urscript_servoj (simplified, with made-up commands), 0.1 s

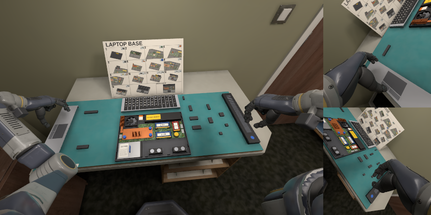R joints 90 57 -49 120 83 -102 -11, 351 -344 1041, 0 0 -100, 91 42 0, 13, tips 15 33 125, 24 61 126, 6 61 125, -10 40 66, -22 39 60. L joints 30 47 15 75 25 -107 -61, 522 423 938, 0 0 -100, -87 50 0, 85, tips 15 3 124, 23 -96 126, 6 -97 125, -10 -40 66, -21 -39 59. Torso joints 572. Base. Camera 110 -7 1430, 65 -6 -76, -9 -100 0
right: servoj([1.5734, 1.0022, -0.8505, 2.0869, 1.4435, -1.7876, -0.1867])
right: rq_move(220)
right: set_thumb([0.015, 0.033, 0.125])
right: set_index([0.024, 0.061, 0.126])
right: set_middle([0.006, 0.061, 0.125])
right: set_ring([-0.010, 0.040, 0.066])
right: set_little([-0.022, 0.039, 0.060])
left: servoj([0.5191, 0.8262, 0.2627, 1.3122, 0.4331, -1.8631, -1.0586])
left: rq_move(30)
left: set_thumb([0.015, 0.003, 0.124])
left: set_index([0.023, -0.096, 0.126])
left: set_middle([0.006, -0.097, 0.125])
left: set_ring([-0.010, -0.040, 0.066])
left: set_little([-0.021, -0.039, 0.059])
set_torso([0.572])
set_base([0.000, 0.000, 0.0000])

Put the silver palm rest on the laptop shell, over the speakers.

right: set_little([-0.021, 0.039, 0.059])
left: servoj([0.5178, 0.8269, 0.2642, 1.3094, 0.4338, -1.8664, -1.0660])
left: rq_move(31)
left: set_ring([-0.010, -0.040, 0.065])
set_base([0.000, 0.000, 0.0001])
